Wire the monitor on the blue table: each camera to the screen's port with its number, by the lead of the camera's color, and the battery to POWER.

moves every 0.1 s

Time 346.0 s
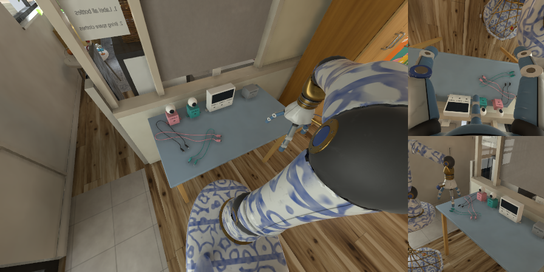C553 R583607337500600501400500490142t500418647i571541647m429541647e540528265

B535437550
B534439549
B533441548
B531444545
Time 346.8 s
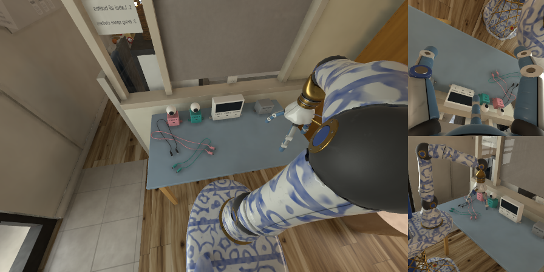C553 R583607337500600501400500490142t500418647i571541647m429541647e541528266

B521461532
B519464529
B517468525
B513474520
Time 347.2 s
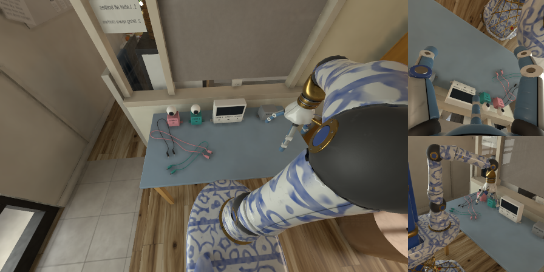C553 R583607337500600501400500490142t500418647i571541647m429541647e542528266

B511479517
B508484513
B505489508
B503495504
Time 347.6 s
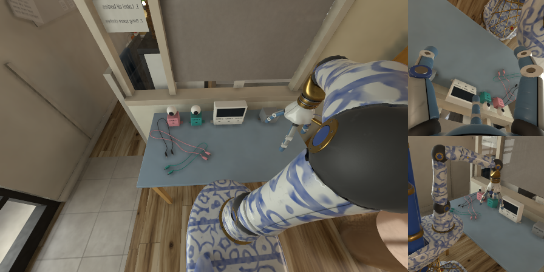C553 R583606337500600501400500490142t500418647i571541647m429541647e543528267

hold
hold
hold
hold
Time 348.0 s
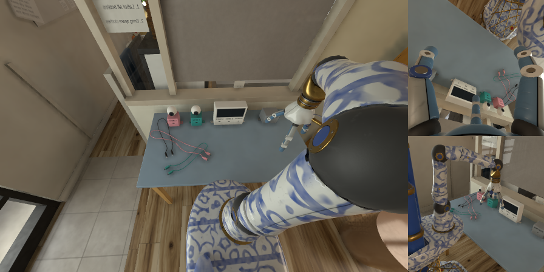C553 R583606337500600501400500490142t500418647i571541647m429541647e543528267

hold
Rt500501499i498499499m502499499
Rt500509503i489493504m511493504
Rt500528507i481489505m519489505
Rt500528507i481489505m519489505
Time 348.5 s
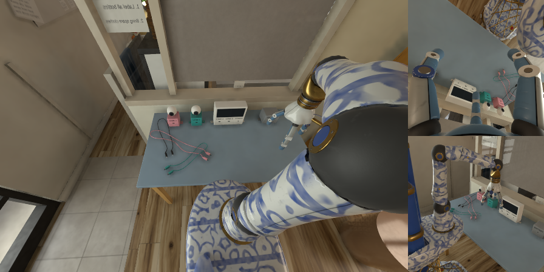C553 R583606337500600501400500490118t500434651i559534650m441534650e544528267

Rt500527504i481489503m519489503
Rt500517501i481489501m519489501
Rt500512500i481489500m519489500
Rt500509499i482490499m518490499
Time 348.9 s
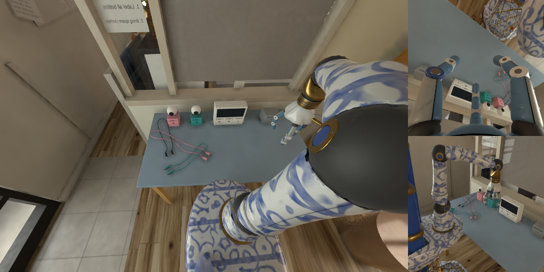C553 R583606337500600501400500490069t500457654i537521652m463521652e544528267

Rt500509497i484491498m516491498
Rt500509496i485492498m515492498
Rt500509496i486492498m514492498
Rt500509496i487493498m513493498
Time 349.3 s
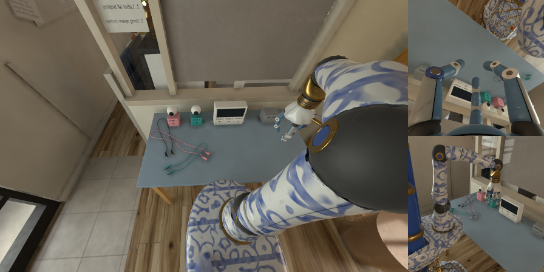C553 R583606337500600501400500490035t500468649i519511650m481511650e544528267

R499501500t500506497i487493497m513493497
R494505502499499499500i489494497m511494497
R487511505498498499500
R476521509496495498500
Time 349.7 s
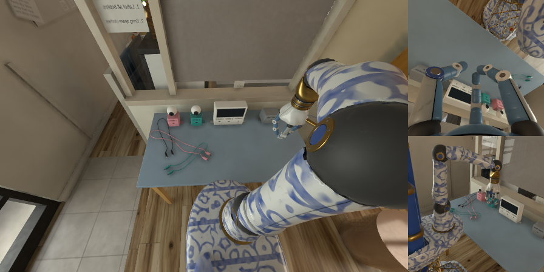C553 R579610338502600498401501488014t500473647i508505647m492505647e543528268

R466529513494492496500
R461534515492489495500
R459536516491488495500
R458536517490487495500
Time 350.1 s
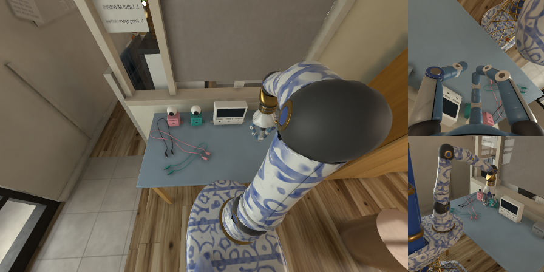C553 R562625344511598486404506471013t500473647i507505647m493505647e539529279

R458536516489486495500
R459536516488485495500
R459536516486485495500
R458537517485485496500
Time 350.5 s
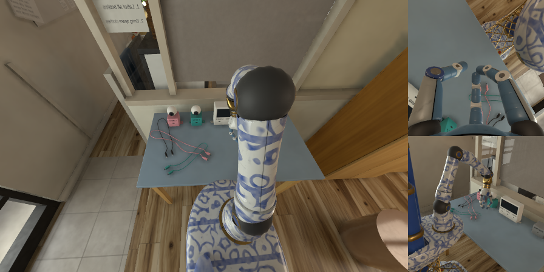C553 R544641351524592470414506449013t500473647i507505647m493505647e528536300

R458537517485485497500
R459536516486486498500
R459536516486487499500e468542540
R459537516486489499500
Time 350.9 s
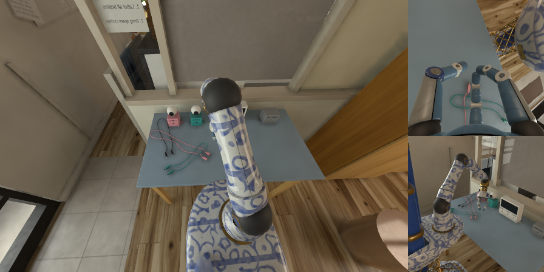C553 R526657358535583456426495432013t500473647i507505647m493505647e513552320

R459537516486489499500
R459537516487491500500
R461536516489493501500
R466532514493494501500
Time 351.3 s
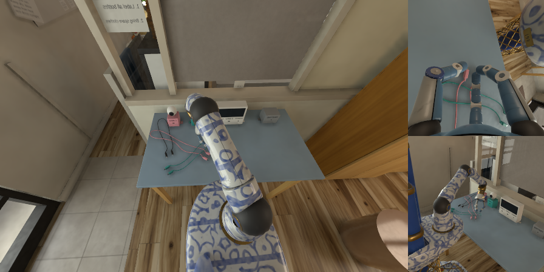C553 R509673364542573446436482426013t500473647i507505647m493505647e503577334

R474524510496496501500
R484514506
R493507504500500500500
R498502502
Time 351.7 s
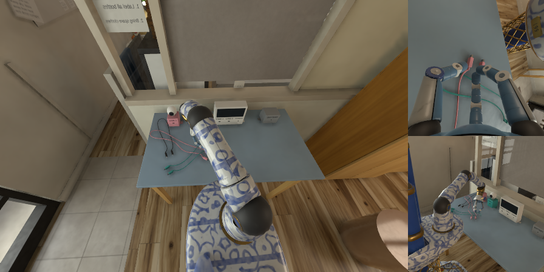C553 R503679366544571445438480425013t500473647i507505647m493505647e499589337

hold
hold
hold
hold
hold
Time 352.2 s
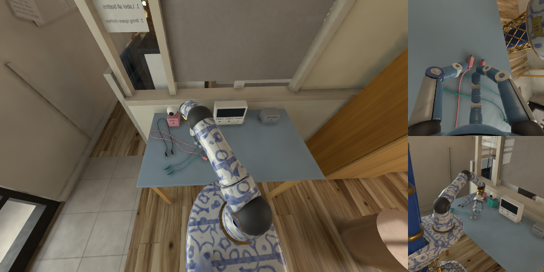C553 R503679366543571445438480425013t500473647i507505647m493505647e499589337

R500503497
R501507493
R503512489500499501500
R504516487499498501500
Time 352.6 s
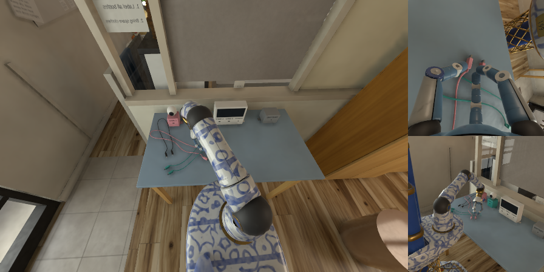C553 R504683363543572445438479424013t500473647i507505647m493505647e499588337

R505516489
R505515493
R504511497
R503507498
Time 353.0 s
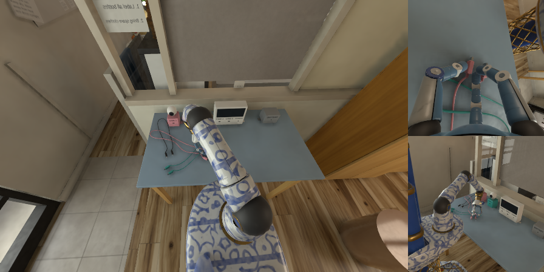C553 R505689360544571445439479424013t500473647i507505647m493505647e499590337

hold
R501500500
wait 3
R500500500
R500501500
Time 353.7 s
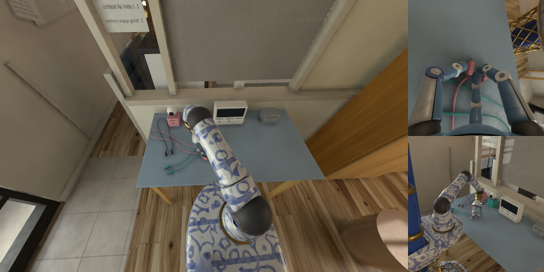C553 R506689360544571445439479424013t500473647i507505647m493505647e499590338

R500502500
R500502500
Re496501498
R500501500
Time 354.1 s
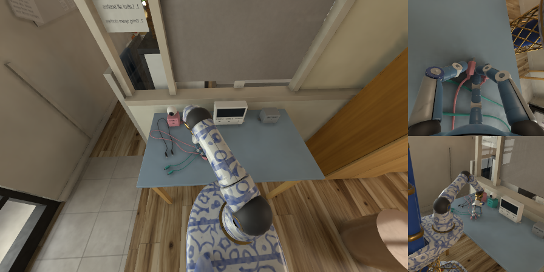C553 R506690360544571445439479424013t500473647i507505647m493505647e498591337

R500502499
hold
R500501500
R500502500
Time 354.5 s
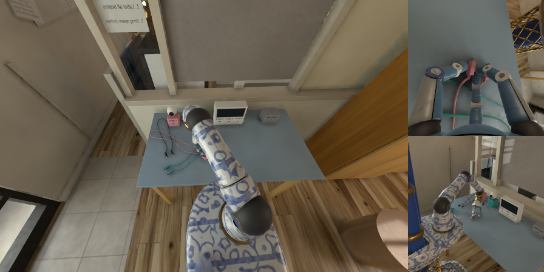C553 R506690360544571445439479424013t500474647i507505647m493505647e498591337

R500500500t500501499
hold
hold
Rt500499501
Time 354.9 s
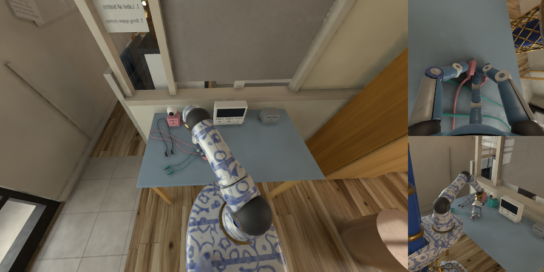C553 R506690360544571445439479424012t500475646i507505647m493504647e498591337

Rt500499501
hold
Rt500501500i498499499m502499499
Rt500505500i495497500m505497500
hold
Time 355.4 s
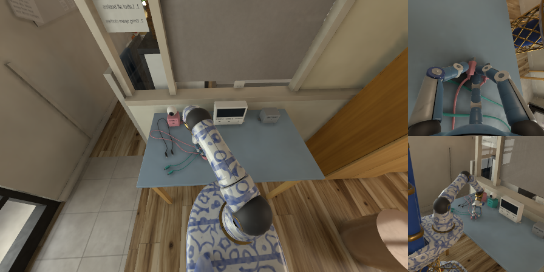C553 R506690360544571445439479424010t500477647i507504648m493503648e498591337

Rt500505500i495497499m505497499
Rt500505500i493497498m507497498
Rt500509497i485492491m515492491
Rt500520490i472485478m528485478
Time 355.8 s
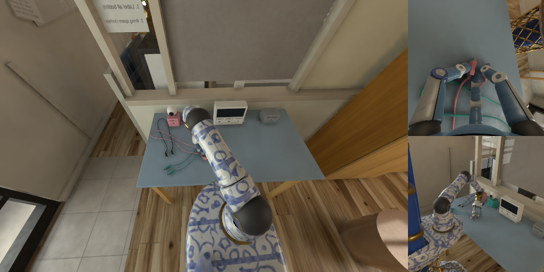C553 R506690360544571445439479424005t500480647i506502648m494502648e498591337

R500497500t500529482i463480463m537480463
R500493500i463480463
R497485502505505498500t500528483m537480464
R492476505510510496500
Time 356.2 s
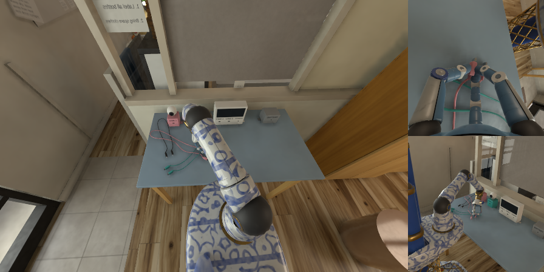C553 R505686361542573447435484426003t500482646i505501647m495501647e498588336

R488478508514515496500
R486486510518520495500
R486492510519524495500
R486495510519525495500
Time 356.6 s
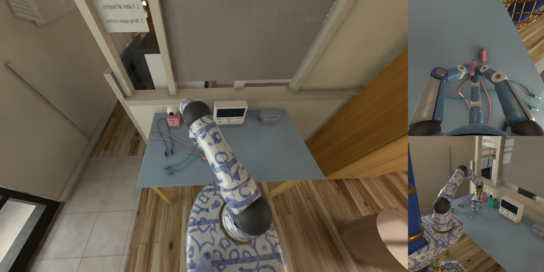C553 R498680365532584456414506449003t500482646i505501647m495501647e497579332

R487497510518525496500
R487498509517526497500
R488499508516526499500e495488489
R488499508516526499500
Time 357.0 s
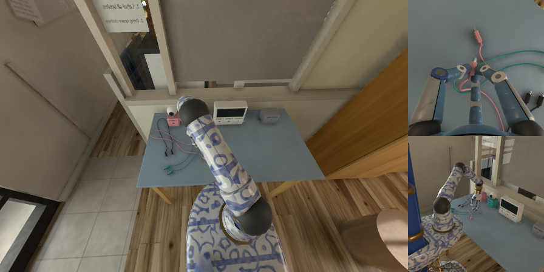C553 R492680369521592468402518489003t500482646i505501647m495501647e495573328

R489499507514527500500
R490498508513528501500
R490499507513529502500
R490499507512528503500
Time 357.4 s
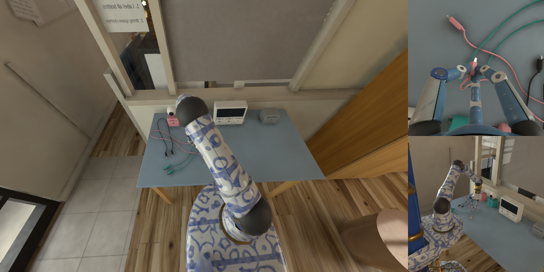C553 R487680373508598480407514534003t500482646i505501647m495501647e494568323

R490499506511528504500
R491499507510529505500
R490499506509529506500e498491492
R491499506507528506500
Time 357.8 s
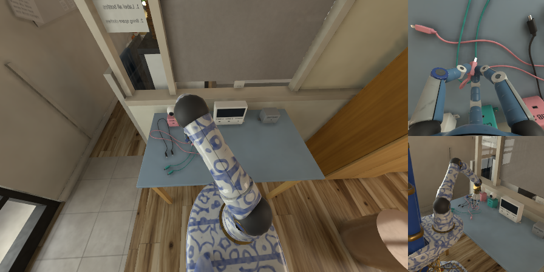C553 R482680376494600494430500572003t500482646i505501647m495501647e494564320

R491499506507529507500
R491499506506529509500
R490499506505529510500
R491500506504529511500
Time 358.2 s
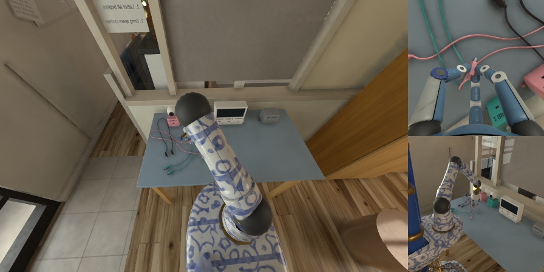C553 R478680379481598507469487594003t500482646i505501647m495501647e496561318

R491500506503528512500
R491500506502528512500e510495501
R491500506501527513500e512495503
R491499506501527515500e516495506
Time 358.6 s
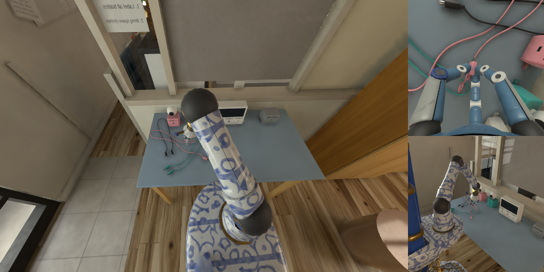C553 R473679383468593520513484598003t500482646i505501647m495501647e500559319

R491499507500527516500
R490500506499526517500
R490500506498525518500
R490499506497525518500
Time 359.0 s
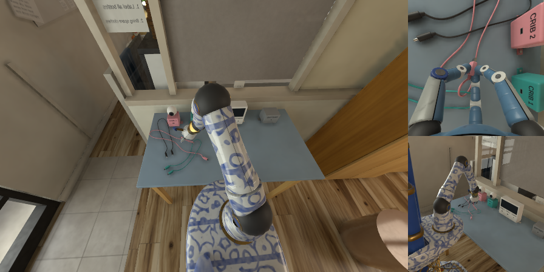C553 R469679386457584533554495584003t500482646i505501647m495501647e508558323

R490500507496524519500
R490500507495523520500
R491500508495522521500
R490500508495522522500
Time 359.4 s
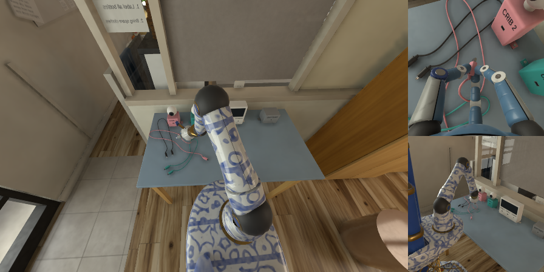C553 R464679389446572543577521560003t500482646i505501647m496501647e508561326

R489501508494521522500
R489500507493520523500
R489500507492518523500
R489501508491517524500
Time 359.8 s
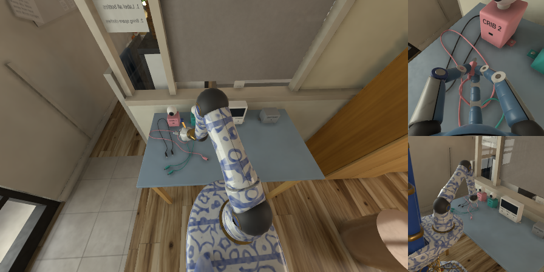C553 R459679393438558552578554532003t500482646i505501647m496501647e509566331

R489502509491516525500
R489503510491515525500
R493502507494510517500
hold
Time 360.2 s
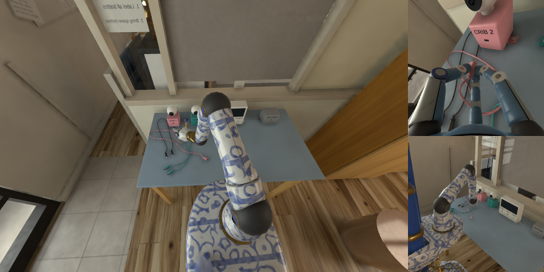C553 R455680396433545558562577512003t500482646i505501647m496501647e512574337

hold
R500500500
R499500501500500501500
R496502505496504509500
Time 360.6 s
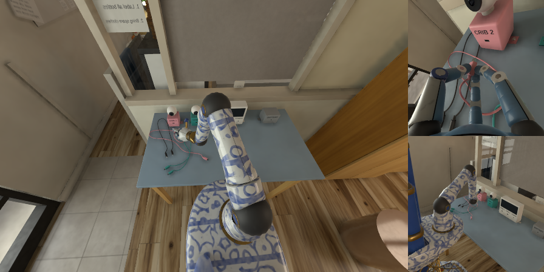C553 R455679397432544559560579511003t500482646i505501647m496501647e513575337

R493505510492509519500
R492509514489511525500
R492511516489510527500
R495512516491508524500
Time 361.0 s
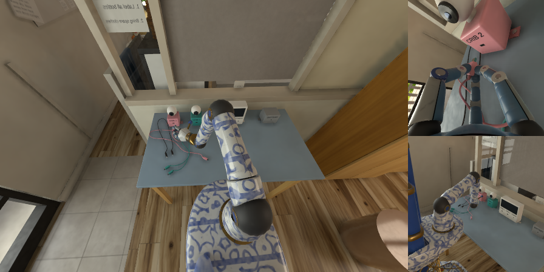C553 R451683403428528563529595490003t500482646i505501647m496501647e518587344

R497512515493506518500
R498509511496503510500
R499506507498501504500
R500503503
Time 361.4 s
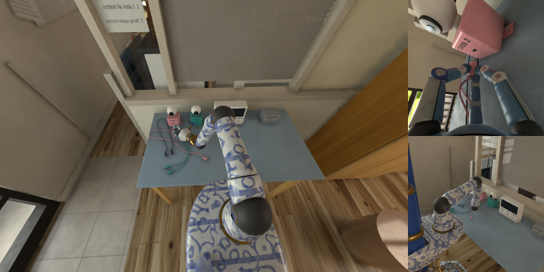C553 R450687407427523565515597483003t500482646i505501647m496501647e522597348

hold
hold
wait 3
R498499502
R496499503501501499500
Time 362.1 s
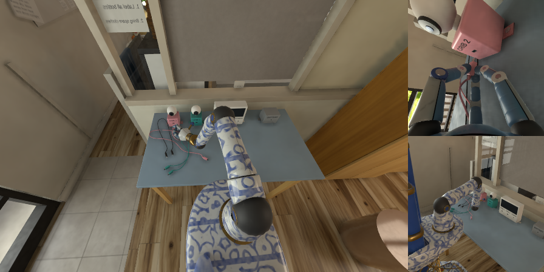C553 R450687408427523565516597484003t500482646i505501647m496501647e521598348

R495499503
R496499504500501499500
R497499505500501499500
R498499505
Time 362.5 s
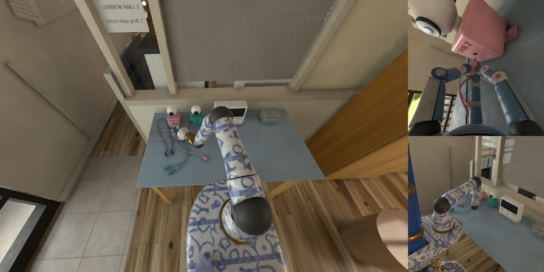C553 R448686410429523566517597484003t500482646i505501647m496501647e520598347

R499499505500501500500
R500499504
R500500504
R500500505
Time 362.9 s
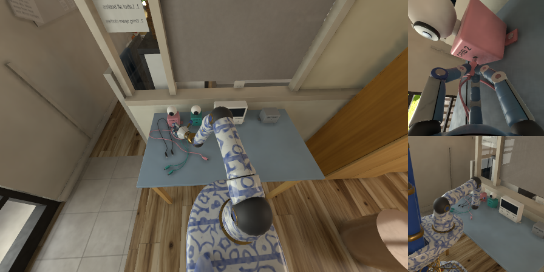C553 R448686412429523567517597484003t500482646i505501647m496501647e520598347

R500500506
R500500506
R500500507
R500500508
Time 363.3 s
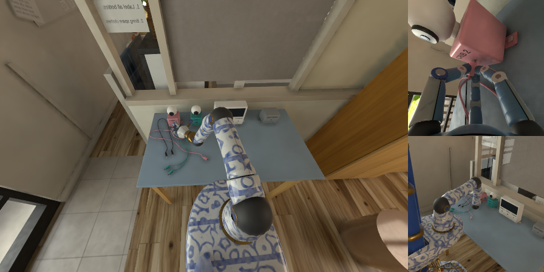C553 R448686414429523566517597484003t500482645i505501647m495501647e520599348

R499500509
R499500510
R499500510
hold
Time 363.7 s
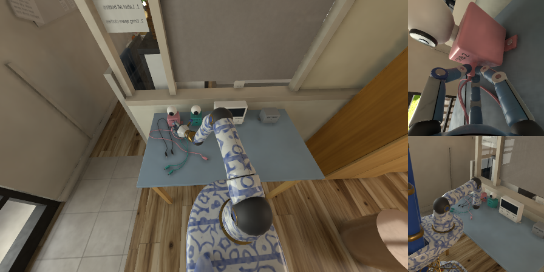C553 R448686415429523566517597484002t500482645i505502647m495502648e520600348

R499499505
R499499503
R499500501
R499500500
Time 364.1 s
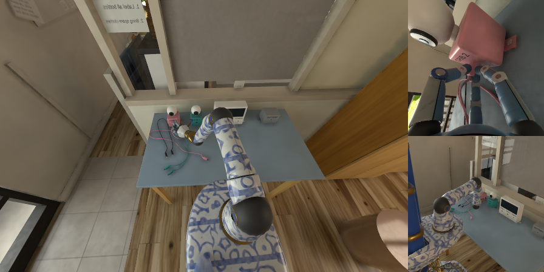C553 R448686415429523566517597484002t500482645i505502647m495502648e520600348

R500499499
hold
hold
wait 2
Rt500491500i494498495m506498495
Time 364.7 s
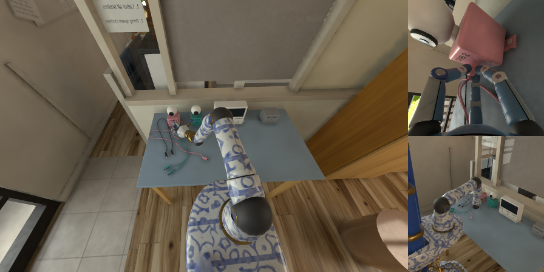C553 R448686414429523567517597484002t500482645i505502648m496502648e520599347

Rt500486500i502502499m498502499
Rt500487499
Rt500490499
R500500500t500500501
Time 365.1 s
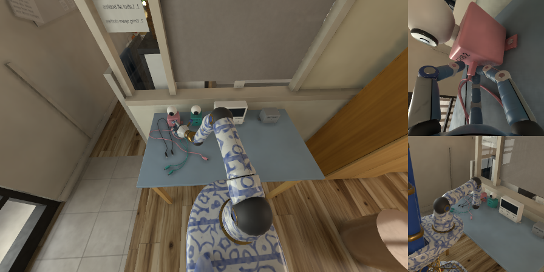C553 R448686414429523567517597484016t500468644i507504647m493504647e520599348

Rt500504502
Rt500506502
hold
hold
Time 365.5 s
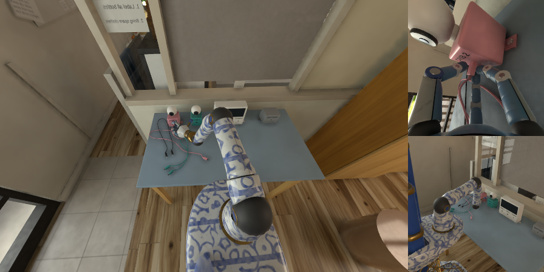C553 R448686414429523567517597484012t500474646i507504647m493504647e520599348

hold
hold
R503500498
R508499496
R517493491
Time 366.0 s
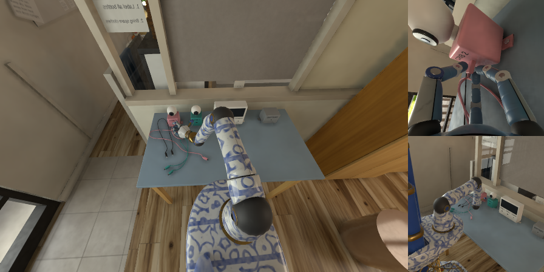C553 R450686413429523567517597484012t500474646i508504647m493504647e521599348

R524486487501499498500
R521477481504495491500
R513471476508491484500
R508478472511487479500
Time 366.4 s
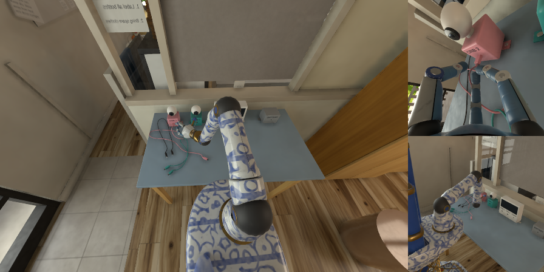C553 R458676404428530563534594494012t500474646i508504647m493504647e524584344

R504489471512485477500
R502496472512483477500
R501497473512482477500
R501498475512481479500
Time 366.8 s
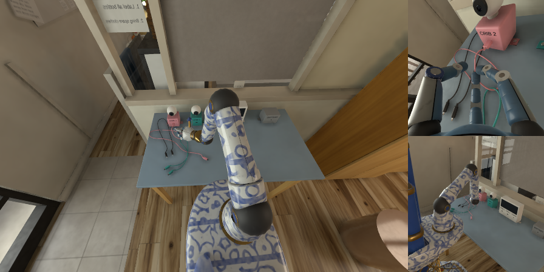C553 R459675391426544551561576523012t500474646i508504647m493504647e519571337

R501499476512480480500
R501500477511479481500
R500499477511478483500
R500499477512477484500
